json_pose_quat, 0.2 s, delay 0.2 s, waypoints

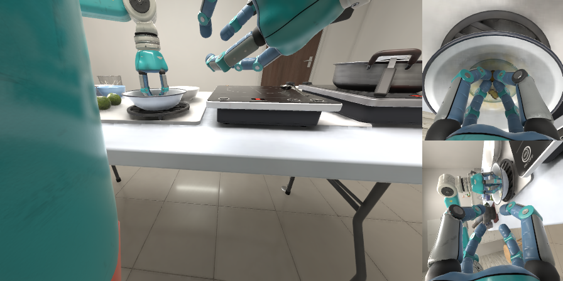R 294 242 906, -1 96 -28, -70 -20 -68, 34, tips 0 -24 123, 23 0 123, 0 24 123, -24 0 123. L 287 509 796, 1 0 -100, 92 39 0, 9, tips 0 11 122, 11 0 122, 0 -11 123, -10 0 124. Camera 137 71 875, 57 69 -44, 77 -63 0
{"right": {"position": [0.294, 0.242, 0.906], "rotation": [0.554, -0.741, 0.301, 0.230], "gripper": 0.034, "thumb": [0.000, -0.024, 0.123], "index": [0.023, 0.000, 0.123], "middle": [0.000, 0.024, 0.123], "ring": [-0.024, 0.000, 0.123]}, "left": {"position": [0.287, 0.509, 0.796], "rotation": [0.003, 0.552, 0.834, 0.000], "gripper": 0.009, "thumb": [0.000, 0.011, 0.122], "index": [0.011, 0.000, 0.122], "middle": [0.000, -0.011, 0.123], "ring": [-0.010, 0.000, 0.124]}}

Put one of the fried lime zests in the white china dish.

{"right": {"position": [0.294, 0.243, 0.906], "rotation": [0.550, -0.745, 0.300, 0.230], "thumb": [0.000, -0.023, 0.123], "middle": [0.000, 0.023, 0.123]}, "left": {"position": [0.287, 0.510, 0.807], "rotation": [0.003, 0.551, 0.835, 0.001], "gripper": 0.000, "thumb": [0.000, 0.005, 0.120], "index": [0.003, 0.000, 0.118], "middle": [0.000, 0.001, 0.117], "ring": [0.002, 0.000, 0.117]}}
